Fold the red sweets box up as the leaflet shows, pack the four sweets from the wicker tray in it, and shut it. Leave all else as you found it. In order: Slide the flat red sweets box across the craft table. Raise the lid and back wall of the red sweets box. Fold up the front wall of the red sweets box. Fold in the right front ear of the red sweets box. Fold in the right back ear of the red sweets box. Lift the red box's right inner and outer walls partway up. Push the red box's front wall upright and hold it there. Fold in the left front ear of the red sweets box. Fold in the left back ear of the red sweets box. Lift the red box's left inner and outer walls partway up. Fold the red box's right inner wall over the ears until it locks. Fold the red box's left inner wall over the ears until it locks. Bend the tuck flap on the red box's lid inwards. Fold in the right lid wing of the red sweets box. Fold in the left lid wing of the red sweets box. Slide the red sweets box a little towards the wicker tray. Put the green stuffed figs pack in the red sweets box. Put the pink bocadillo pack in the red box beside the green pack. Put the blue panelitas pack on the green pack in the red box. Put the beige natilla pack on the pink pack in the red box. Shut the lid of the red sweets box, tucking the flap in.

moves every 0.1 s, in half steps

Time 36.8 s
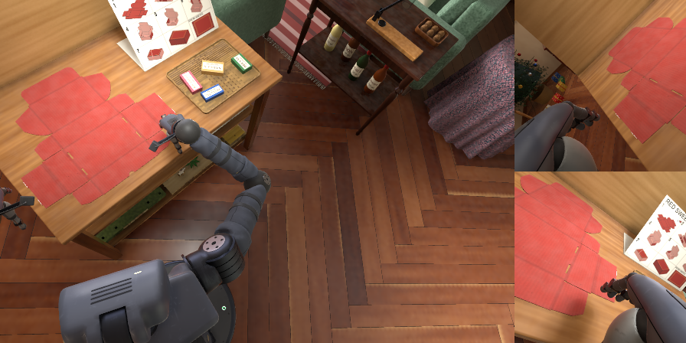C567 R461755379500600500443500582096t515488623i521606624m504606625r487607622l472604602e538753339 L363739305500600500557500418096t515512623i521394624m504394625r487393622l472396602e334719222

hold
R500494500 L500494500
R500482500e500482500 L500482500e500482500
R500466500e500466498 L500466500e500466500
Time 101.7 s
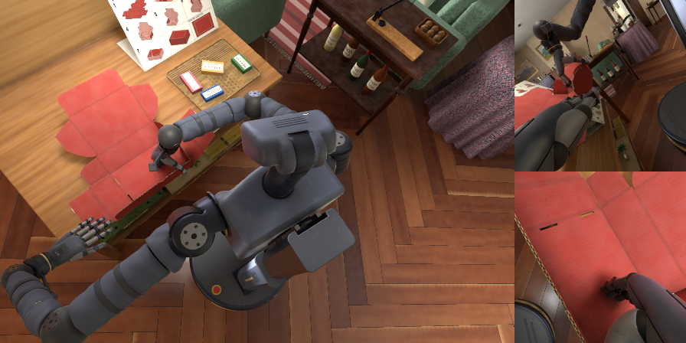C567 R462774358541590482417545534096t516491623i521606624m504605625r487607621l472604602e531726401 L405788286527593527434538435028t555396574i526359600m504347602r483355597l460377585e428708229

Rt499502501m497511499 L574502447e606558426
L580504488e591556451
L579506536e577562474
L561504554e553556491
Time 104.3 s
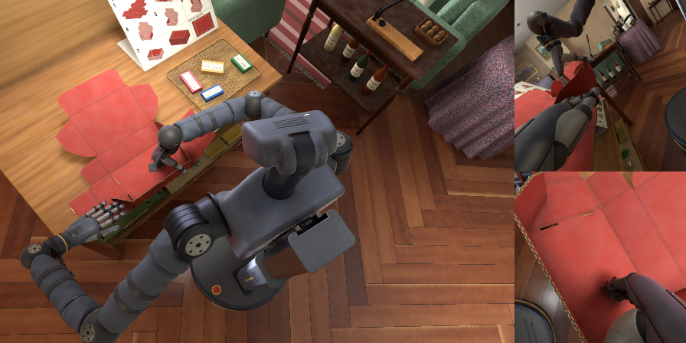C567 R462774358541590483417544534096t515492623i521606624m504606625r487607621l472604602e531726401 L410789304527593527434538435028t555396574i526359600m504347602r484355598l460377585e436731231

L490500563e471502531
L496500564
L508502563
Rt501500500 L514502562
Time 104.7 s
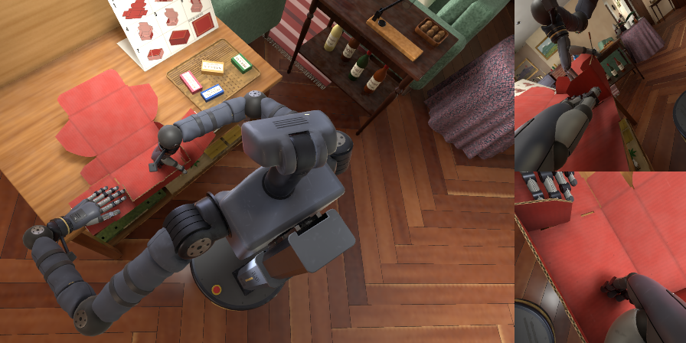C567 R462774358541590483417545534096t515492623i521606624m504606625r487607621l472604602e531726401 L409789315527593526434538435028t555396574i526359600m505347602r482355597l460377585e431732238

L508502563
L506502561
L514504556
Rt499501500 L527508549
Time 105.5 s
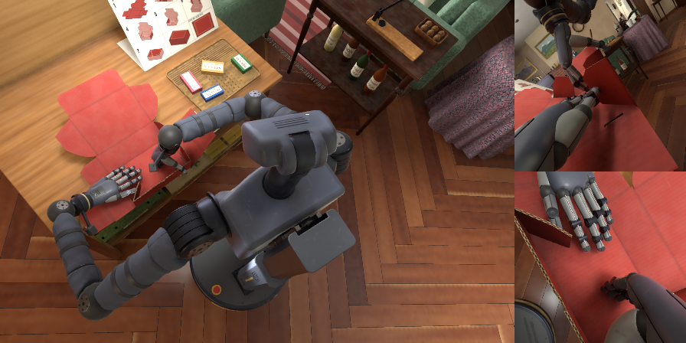C567 R462774358541590483417545534096t516492623i521606624m504606625r487607621l472604602e531726401 L421790336527593526434538434028t555396574i527359600m504347602r482355597l460377585e430739246

L533506509t499500500i500497497
L527504509t499500500
Rt499501500 L514504505i500497497
L492500501t499500500i500498497
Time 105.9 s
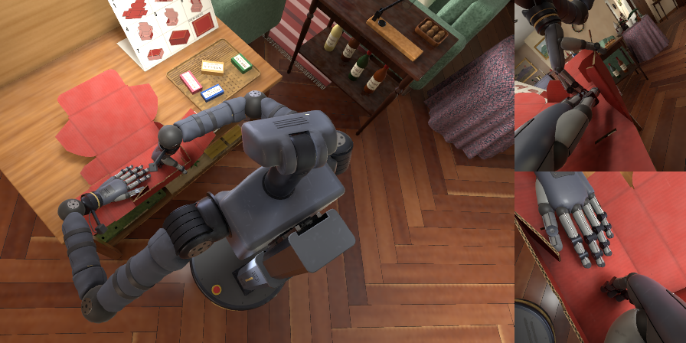C567 R462774358541590483417545534096t516492623i521606624m504606625r487607621l472604602e531726401 L426791337527593527435538434029t554396574i527356597m504347602r482355597l460377585e431739244

L458494496
L431490489
L420490480t501500500i500499498
L417494467t502500500i500499498
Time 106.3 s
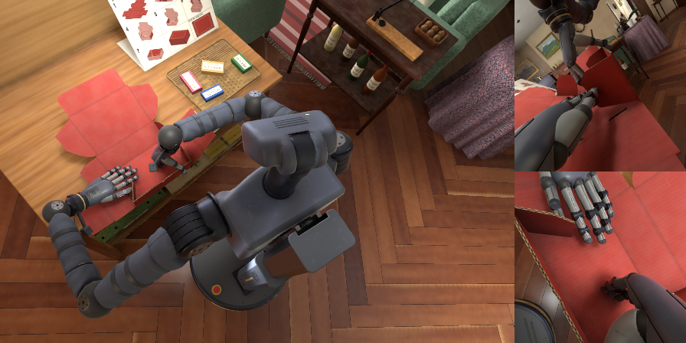C567 R462774358541590482417545534096t516492623i521606624m504606625r487607621l472604602e531726401 L417789335527593527435538435028t553396574i526357598m504347602r482355597l460377585e428738247

Rt498500500 L418498452t502500500i500499498e479480508
L422500440498498502500
L424498432496492504500
L429494428491484505500t501501500
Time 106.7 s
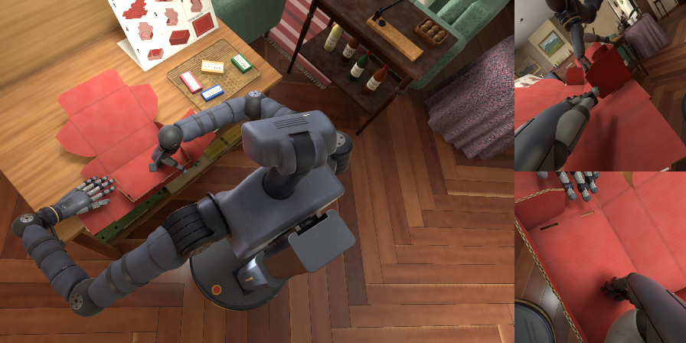C567 R462774358541590482417545534096t515491622i521606624m504606625r487607621l472604602e531726401 L400788324526593527435537434028t555396574i526359600m504347602r482355597l460377585e425734248

L431490429487472509500
L433488451483466512500t501500500
Rt500501500 L430488501481464510500e486466495
L429490547483466508500t499500500
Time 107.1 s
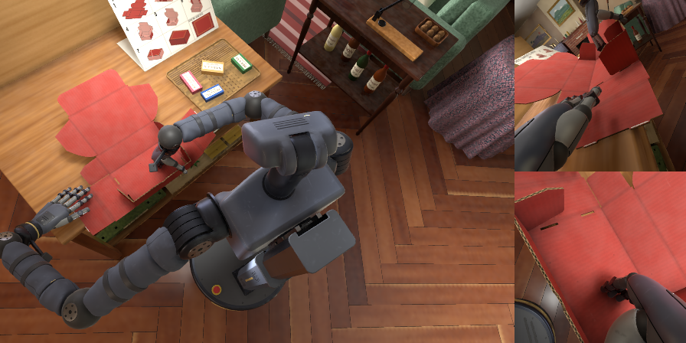C567 R463774357541590483417545534096t515491622i521606624m504607625r487607621l472604602e531726401 L382786312513597521451525416028t557396574i526359600m504347602r482355597l460377585e424727243

L430492573485470509500
L449496583487476507500
Rt500500501 L482498581491484505500
L513500572496492504500
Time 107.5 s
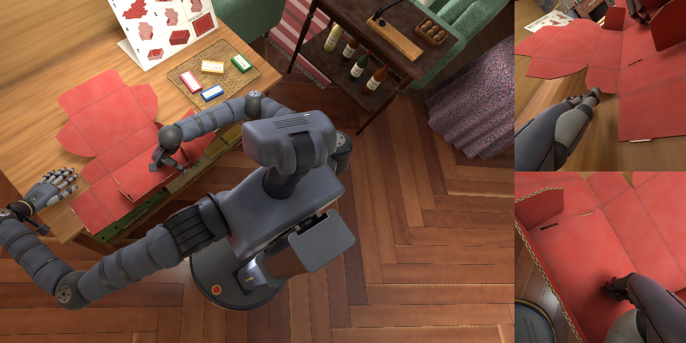C567 R462774358541590482417545534096t515491622i521606624m504606625r487607621l472604602e531726401 L372784327506599513467514407028t555396574i526359600m504347602r482355597l460377585e419728253

L534500562500496502500
L535502548
L521504526
hold
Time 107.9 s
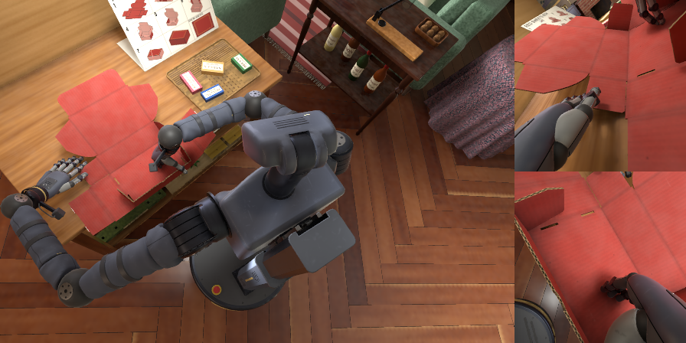C567 R463774357541589482417545534096t515490623i521606624m504607625r487607621l472604602e531726401 L378784337504599513468514406028t555396574i525359600m504347602r482355597l460377585e419730254

L500502502i502497496
Rt500503500
L500502500500502500500i503497495
Rt500502500 L503506492504514496500i503497495
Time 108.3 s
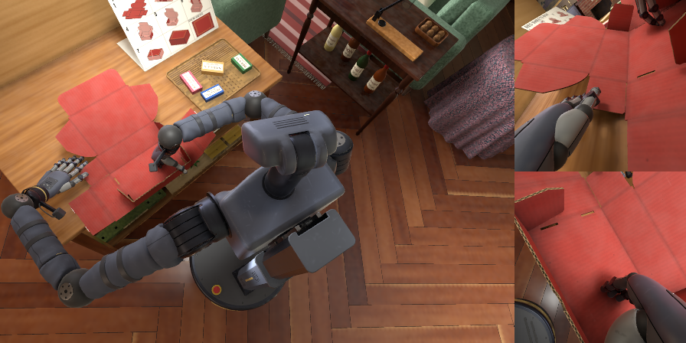C567 R463774358541589482417545534096t515491623i521606624m504606625r487607621l472604602e531726401 L379784337505599514468514406029t555396574i525359600m504347602r482355597l460377585e419730254

L508512483513526495500i503497494
L514516477515532493500i503497495
Rm497513498 L519514474513532493500i503497495
L527510469511526495500i502497495e505498488
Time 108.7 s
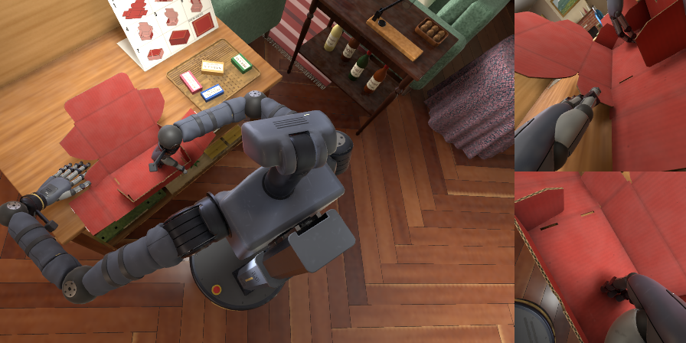C567 R462774358541589482417545534096t515491623i521606624m504606625r487607621l472604602e531726401 L382786332513597521451525417029t555396574i527357598m504347602r482355597l460377585e420733256

L538508464509518495500i502497493
L543508470507520493500i502496492
L544512482509526491500i503496491
L549512495509524491500i503496492
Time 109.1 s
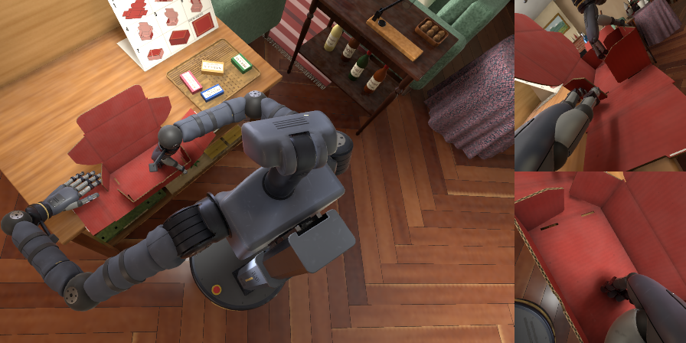C567 R463774357541590483417545534096t515491623i521606624m504607625r487607621l472604602e531726401 L390787326520595525441532426031t555396574i527355593m504347602r482355597l460377585e422733252

Rt501501500m498513498 L554510503507518493500i502499496
Rt501501501 L557506510504510496500i501501501
L557506516i498502506
L553506528i498503507m501499499
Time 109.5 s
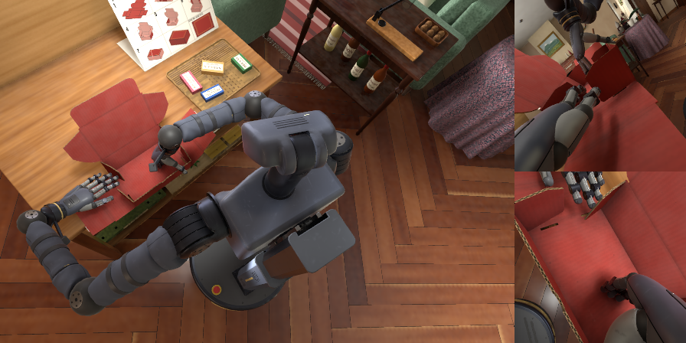C567 R462774357541590482417545534096t516491623i521606624m504606625r487607621l472604602e531726401 L402789327526593527435538434031t555396574i529353588m504347602r482355597l460377585e426735248

Rt500502500 L549506537m501499499
L540506542i499502504e502508504
L530508541i499502503r501500500
L518508540t498499500i500501502m500501501
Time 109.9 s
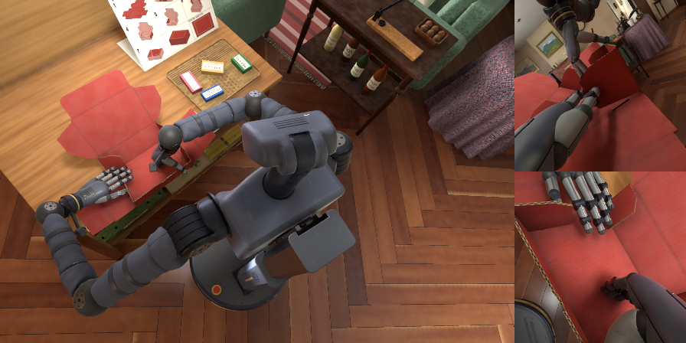C567 R463774357541590482417545534096t516491623i521606624m504607625r487607621l472604602e531726401 L413790335526593527435538434031t555396574i527356596m505346601r482355597l460377585e427737249

Rt499501500m498513498 L508510539i500501501
L504510537t500499500
L505510535t499499500
L502506524t500500501
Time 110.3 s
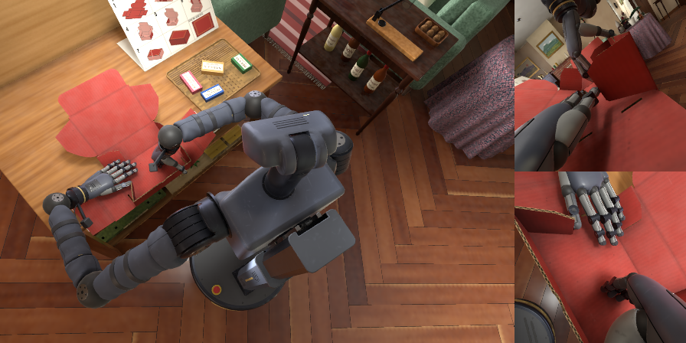C567 R463774357541590482417545534096t516492623i521606624m504606625r487607621l472604602e531726401 L415791343526593527435538434029t555395574i527357597m505347602r483355598l460377585e427741254

L497502510t501500500
L477498486
L455494463t499500500l499500499
L441494448t502501500
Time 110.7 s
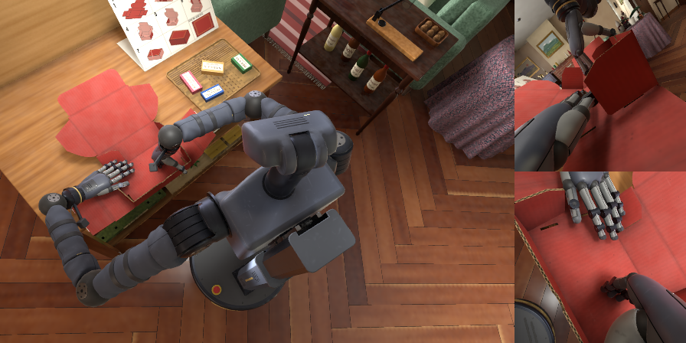C567 R463774358541590482417545534096t516492622i521606624m504607625r487607621l472604602e531726401 L412791341526593527435538434029t555396574i527357597m505347602r483355598l460377585e426740254

L436494441t501500500
L432494437r499500500
L430496435l500500501e484474500
L437496429t501500500
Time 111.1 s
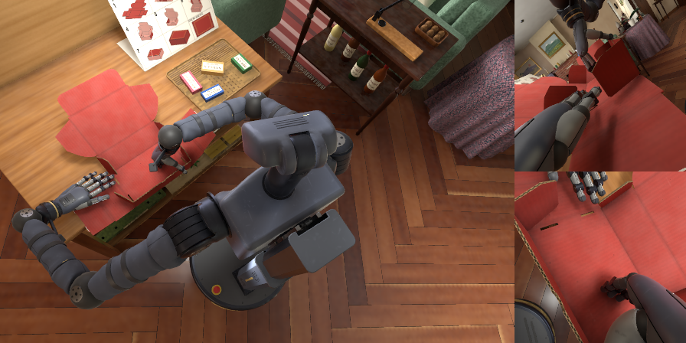C567 R463774358541590482417545534096t516492622i521606624m504606625r487607621l472604602e531726401 L396789326527592527435538434029t556396574i527357597m505347602r482355597l460377584e423735253

L448494422t500500501
L465492414
L477490411
Rm498513497 L488494442
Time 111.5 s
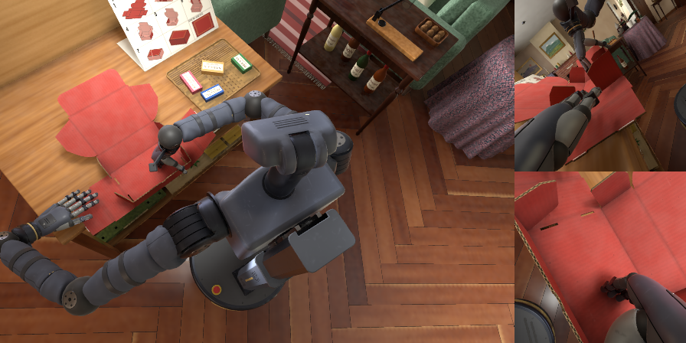C567 R463774358541590482417545534096t516492622i521606624m504606625r487607621l472604602e531726401 L388787308526592528435538434029t556396575i527357597m505347602r482355597l460377586e422730248

L496500481498502500500
Rt499501500
Rt499501501
Rm498513498
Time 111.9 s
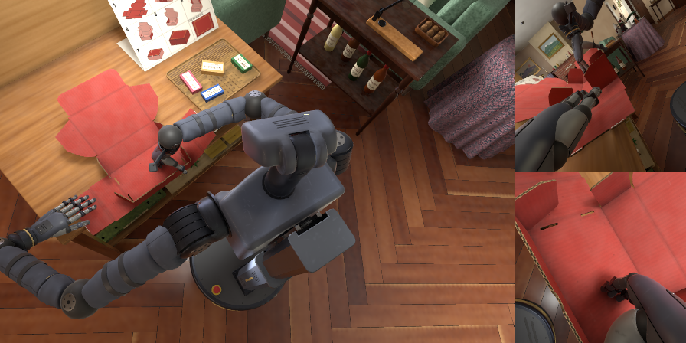C567 R463774358541589482417545534096t516491622i521606624m504606625r487607621l472604602e531726401 L388787305527593527435538434030t556396575i527357597m505347602r482355597l460377586e422729247

hold
L498502502
hold
Rt499502500 L508506481500496498500
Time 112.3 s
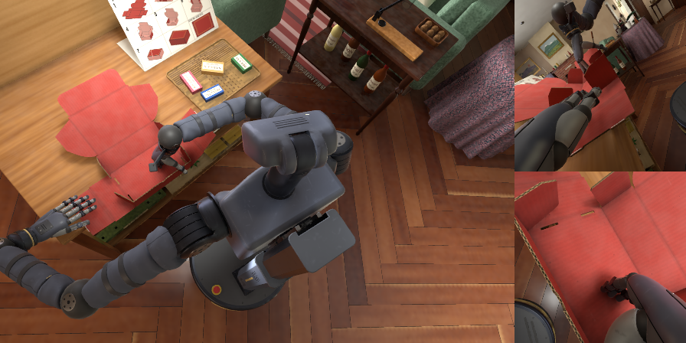C567 R463774357541589482417545534096t515490623i521606624m504607625r487607621l472604602e531726401 L388787305527593527435538434030t556396575i527357597m505347602r482355597l460377586e422729247

L522510446502488496500e540502446
L532512419504482496500
L537514409506480497500
Rm498513498 L537512409507480495500
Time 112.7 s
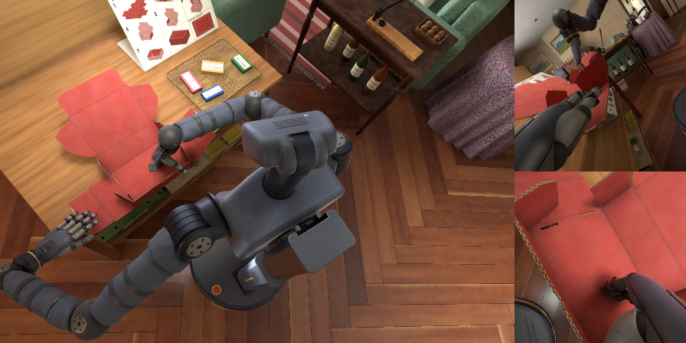C567 R463774357541589482417545534096t515491623i521606624m504607625r487607621l472604602e531726401 L394788290525591533443541429030t556396575i527357597m505347602r482355597l460377586e433729234

Rm498512499 L537514409505480494500
L537524413505480494500e563504454
L536540423507478495500e558512468
L532560443507476495500e550528485
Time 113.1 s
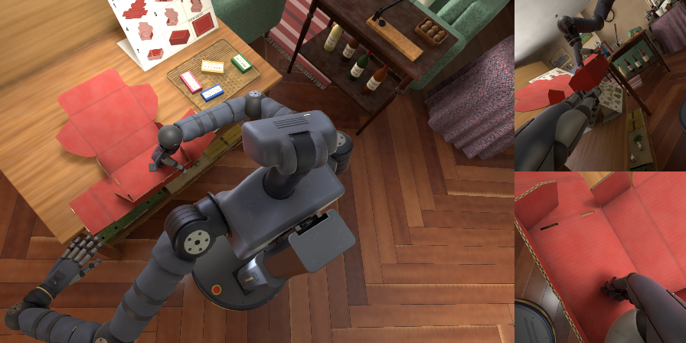C567 R463774358541589482417545534096t515491623i521606624m504607625r487607621l472604602e531726401 L401792273523589540455546423030t556396575i527357597m505347602r482355597l460377586e446731223

Rt500501500 L527582473504476496500e540544502
L518578506502474498500e537546510
L510552535502466498500e548536501
L505522553500462500500
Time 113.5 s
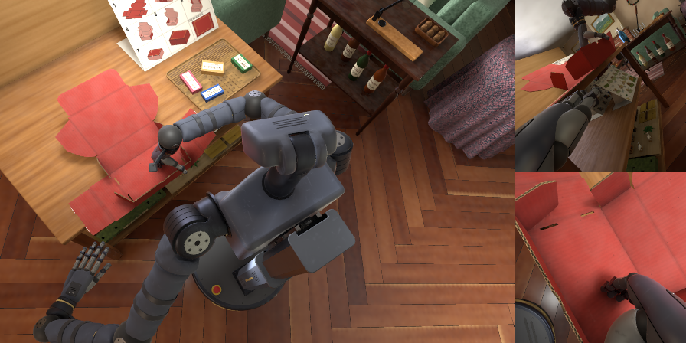C567 R462774358541590483417545534096t515492623i521606624m504606626r487607621l472604602e531726401 L406807270516587547472550418030t556396575i527357597m505347602r482355597l460377586e456740224

Rt500501501 L502504561500462500500
Rm498513498 L499486550500470500500
L497470528500484500500
L495458508
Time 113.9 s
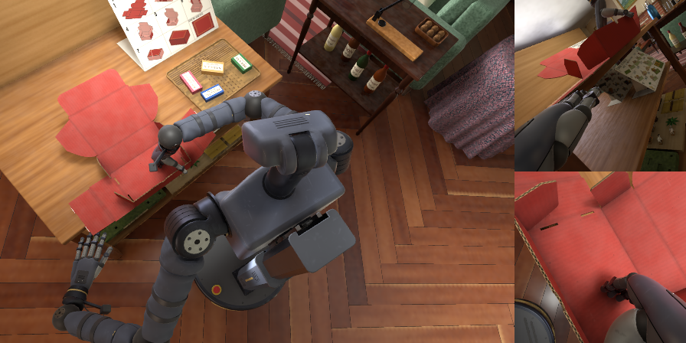C567 R463774358541590482417545534096t515490623i521606624m504606626r487607621l472604602e531726401 L406805280504587549493550413030t556396575i527357597m505347602r482355597l460377586e466741221

L494456503500502500500
Rt501502500 L491454509502508500500
L482446520504516500500
L474440534504524498500m499499499e452494513
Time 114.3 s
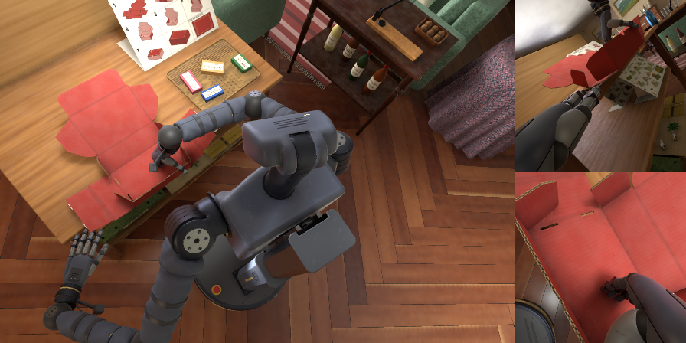C567 R463774358541590483417545534096t516491623i521606624m504607626r487607621l472604602e531726401 L404795282507586550488551415029t556396575i527357597m505348603r482355597l460377586e464737219

L471436547504530498500
Rm498512497 L474438556504532496500
L479440564506532497500m500499499
Rt499501500 L485444571506532497500
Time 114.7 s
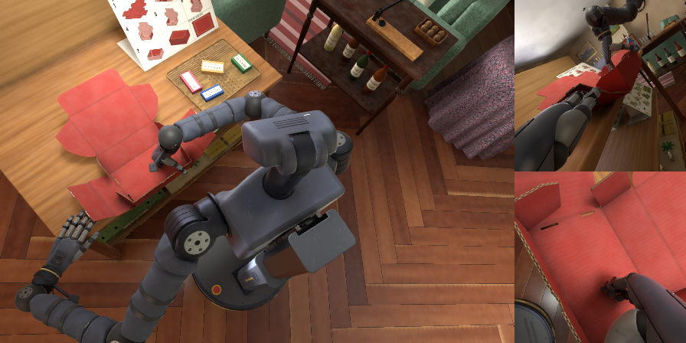C567 R463774357541590483417545534096t517491623i521606624m504607625r487607621l472604602e531726401 L400781293519584551470554422029t556396575i527357597m504348603r482355597l460377586e449735224

L492450576504534496500e426480539
Rt498501500 L502458579504534498500e429478541
Rt498501501 L514464578502534498500m500499498
Rm498512499 L527470575502530498500
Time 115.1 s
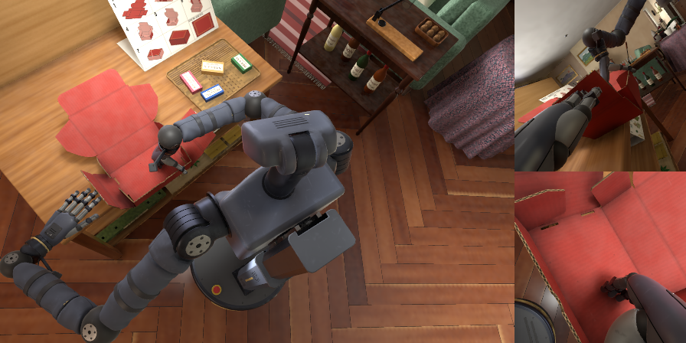C567 R463774357541589482417545534096t516490622i521606624m504607625r487607621l472604602e531726401 L401771309533582546452557433030t556396575i527357597m504347602r482355597l460377586e435731233

L541478569500520500500
L550488561500510500500m500499499e495502506
L551498553e502506500
Rt499504500 L538502540m501500500
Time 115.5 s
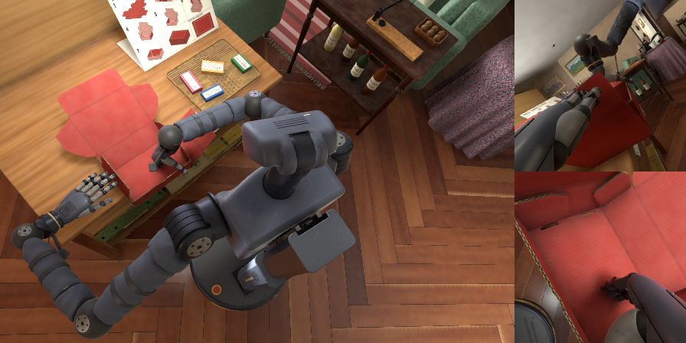C567 R463774357541589482417545534096t515489623i521606624m504607625r487607621l472604602e531726401 L412768322538582542445557439030t556396575i527357597m504346601r482355597l460377586e432731236

Rt499503500 L518504522m501500500
L490502497
Rm499512498 L461502468m500499500
L445506446500496500500
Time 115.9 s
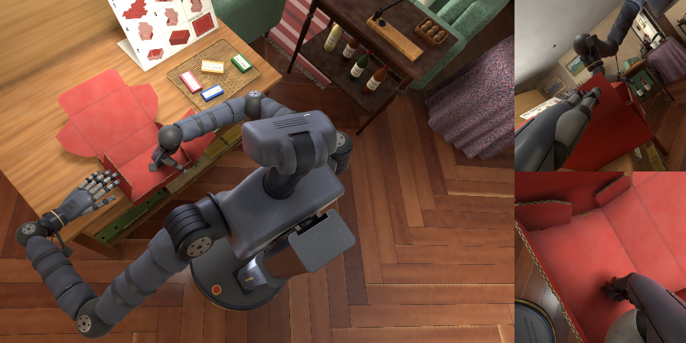C567 R463774358541589482417545534096t515491623i521606624m504607625r487607621l472604602e531726401 L411768321538582543446557439030t556396575i527357597m505345600r482355597l460377586e432732236

L444514436498488500500e507492487
L449510432496482502500m500502502e512486477
L455490433491482505500m500503503e515478469
L459468433487486509500e513472469
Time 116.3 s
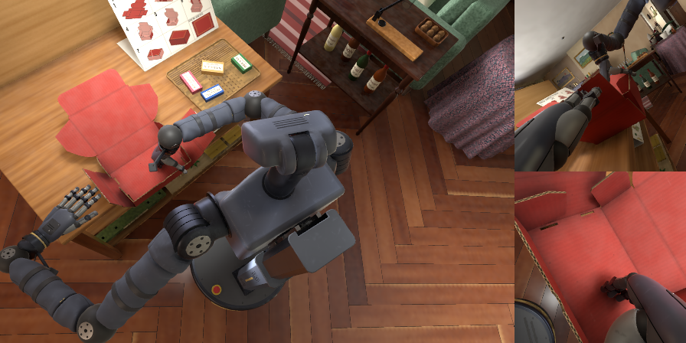C567 R462774358541589482417545534096t515491623i521606624m504606625r487607621l472604602e531726401 L399768307532583545452555432029t556396575i527357597m505348604r482355597l460377586e435729232

L460450436485490511500m500499498e509466471
L467454448487492507500e506470479
L483476474492496503500
hold
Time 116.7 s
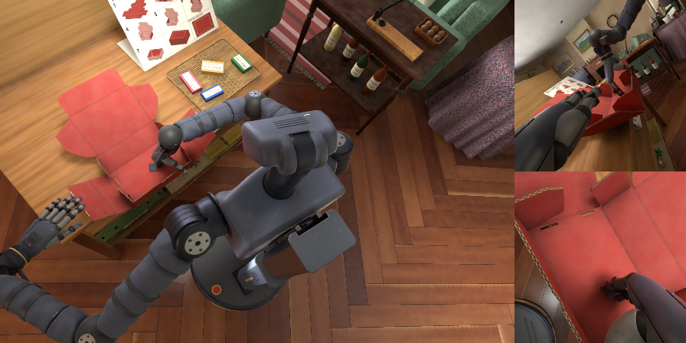C567 R463774358541589482417545534096t515491623i521606624m504607625r487607621l472604602e531726401 L393760296525588541454548425029t556396575i527357597m505347602r482355597l460377586e436724228

hold
hold
Rm498512498
Rt500501500
Le504514504
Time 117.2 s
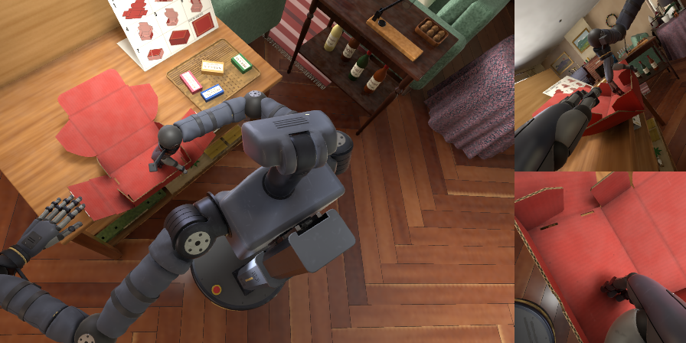C567 R463774358541589482417545534096t515491623i521606624m504607625r487607621l472604602e531726401 L393760296525588540454547425030t556396575i527357597m505347602r482355597l460377586e436724228

Le507528509
Rt500501501 Le507534513
Rm498512499
hold
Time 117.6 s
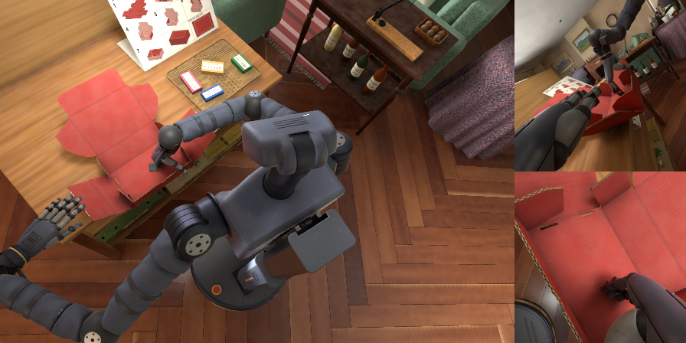C567 R463774358541589482417545534096t516490623i521606624m504606625r487607621l472604602e531726401 L393760296525588540454547425030t556396575i527357597m505347602r482355597l460377586e437729229

hold
Rm498512498
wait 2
L502500538485506486500
L507498571471514473500
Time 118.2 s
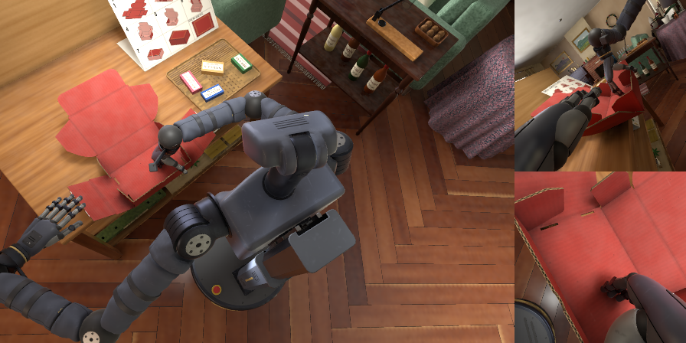C567 R463774357541590483417545534096t516490623i521606624m504607625r487607621l472604602e531726401 L394760299529589536454546424030t556396575i527357597m505347602r482355597l460377586e435728231

Rm498511498 L504498575469514471500
L504500563472512475500e440462552
L504500555474510477500e452482557
L505498553476510479500
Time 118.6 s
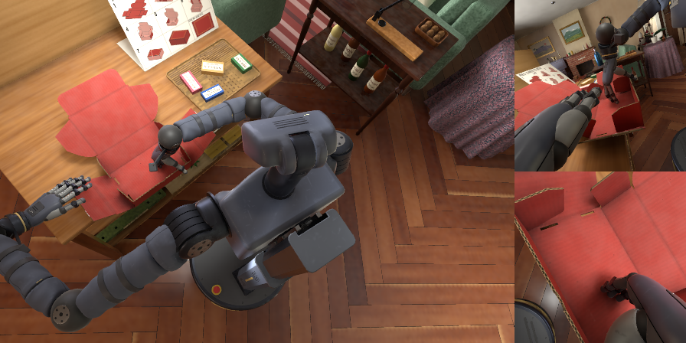C567 R463774358541589482417545534096t516490623i521606624m504607625r487607621l472604602e531726401 L396760312549586512454537419030t556396575i527357597m505347602r482355597l460377586e421720243

Rm498511498 L503500553478510480500
Rt499502500 L503502553478508480500e475524570
L506502561474510477500e477536588
L509502571471514473500e479542612
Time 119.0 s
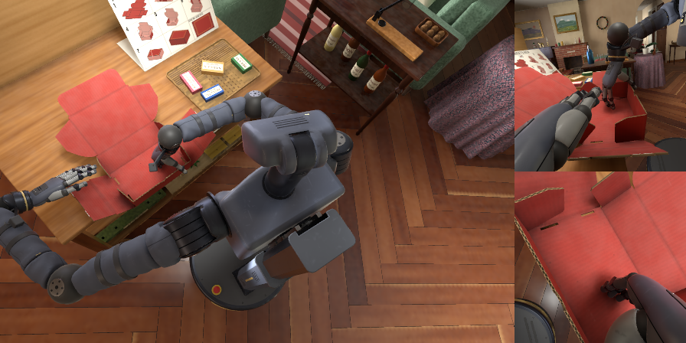C567 R463774357541589483417545534096t515491623i521606624m504607625r487607621l472604602e531726401 L398759322562578493454530417030t556396575i527357597m505347602r482355597l460377586e415724259

Rt500502501 L512502576469514471500e482530615
L517502568471512473500e486508595
L520504558474510477500e484486577
L533506552476508477500e490488557
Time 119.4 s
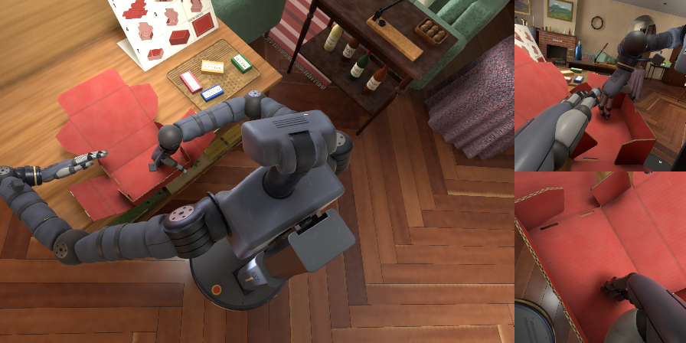C567 R463774358541589482417545534096t515490623i521606624m504607625r487607621l472604602e531726401 L403759335575560471451521416030t556396575i527357597m505347602r482355597l460377586e411727281

L549512547474506477500
Rt500502500 L553516534480504482500
L545518517487502489500
L530518501495500493500
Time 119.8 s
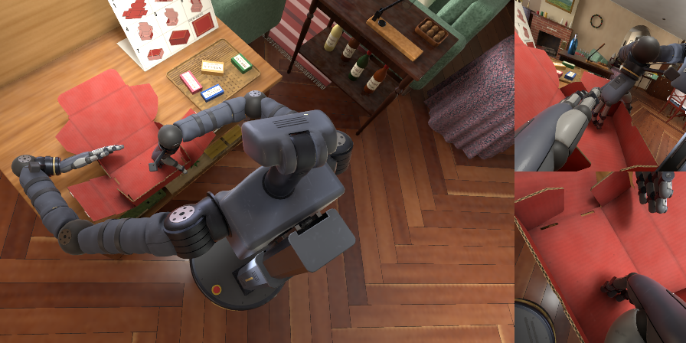C567 R463774358541589482417545534096t516491623i521606624m504607625r487607621l472604602e531726401 L414761342580545461450515415030t556396575i527357597m505347602r482355597l460377586e413730285

L521518492
L515518487507498507500
Rm498511499 L516518485518498516500l500499499
L518522484522500522500
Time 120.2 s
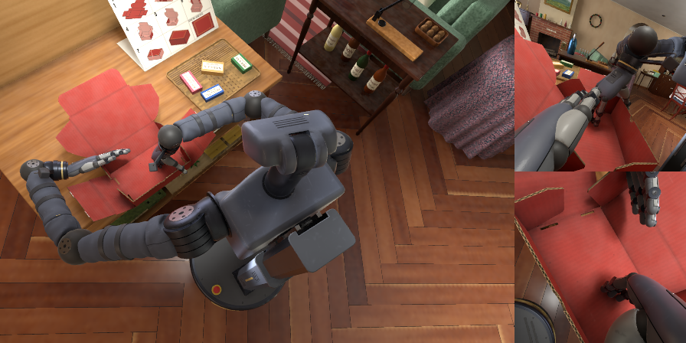C567 R463774358541589482417545534096t516491623i521606624m504607625r487607621l472604602e531726401 L418764339578551464450518415030t556396575i527357597m505347602r482355597l460377585e413730278

L518524484524500523500
Rt499501500 L516526484524500523500l501502501
L516528485524500523500l501502502e501478448
L515530487524500523500l500501500
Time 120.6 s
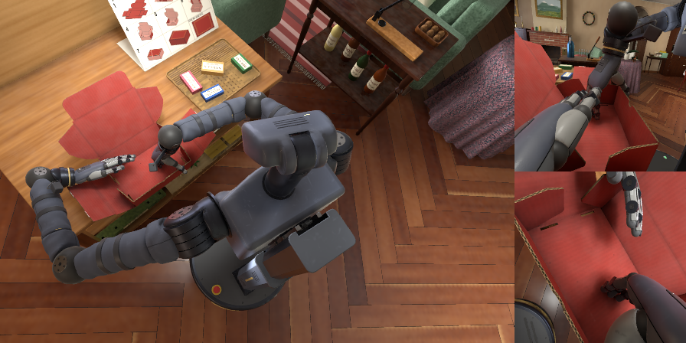C567 R462774358541589482417545534096t516491623i521606624m504606625r487607621l472604602e531726401 L421768337569568474446523419030t556396575i527357597m505347602r482355597l461377585e414727266

L513530489524500523500
L511532491524500523500
L509532491524500523500l500501501
L507532493524500523500l500501501
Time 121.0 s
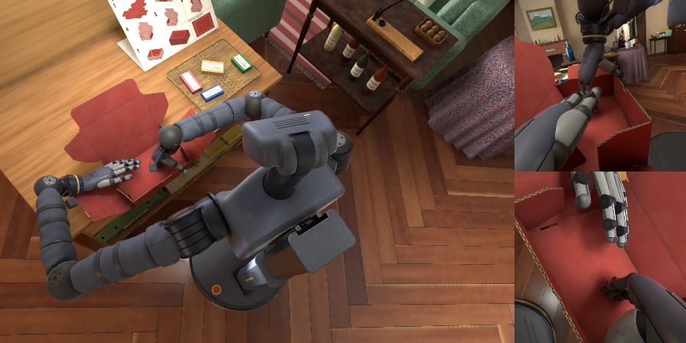C567 R463774358541590482417545534096t515491623i521606624m504606625r487607621l472604602e531726401 L424775335553584490441529425030t556396575i527357597m505347602r482355597l460378585e415722257

L505532494522500522500
L504530496520500520500
L502528498518500516500
L500526500516500516500l499500500
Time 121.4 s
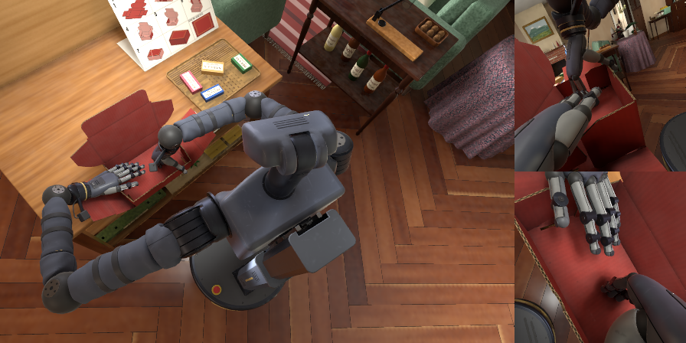C567 R463774358541590482417545534096t515491623i521606624m504607625r487607621l472604602e531726401 L425781334540592505436532430030t556396575i527357597m505347602r482355597l461378586e416718250

L500526500516500516500
L498522500511500511500
hold
Rt500497501 Lt501500500
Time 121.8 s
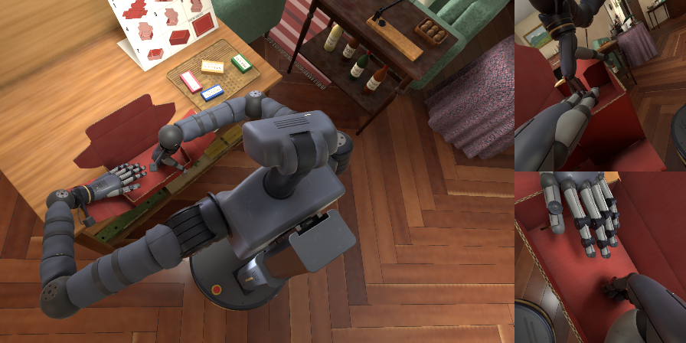C567 R463774358541590482417544534096t515492623i521606624m504607625r487607621l472604602e531726401 L424782335532594513434532432029t555396575i527357597m505347602r482355597l460378585e416715248

Ll500500501
Rt500497500
Lt502501500l500500501
Ll500499499
